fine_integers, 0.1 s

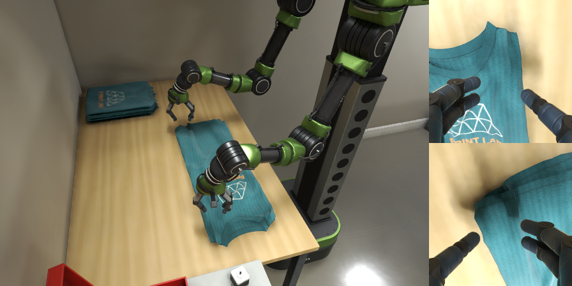R 593 -174 916, -10 -1 -99, -97 23 9, 50, tips 0 -34 146, 12 33 147, -12 33 146. L 595 361 915, -10 -1 -99, 96 -25 -10, 49, tips 0 34 146, 12 -33 147, -12 -33 147. Base. Camera 778 963 1716, -22 -74 -64, -96 28 1
59291,-17360,91594,18915,-24014,-843,5001,0,-3429,14574,1152,3284,14675,-1151,3280,14640,59499,36092,91500,-24352,-18871,1311,4936,0,3386,14553,1151,-3253,14687,-1151,-3268,14682,0,0,0

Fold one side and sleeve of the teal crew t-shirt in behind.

61280,-17555,89923,19071,-23570,-1070,5051,0,-3455,14577,1152,3311,14676,-1151,3345,14642,60648,38017,89897,-23188,-20006,1604,4947,0,3389,14557,1151,-3280,14688,-1151,-3294,14683,22,-3,0
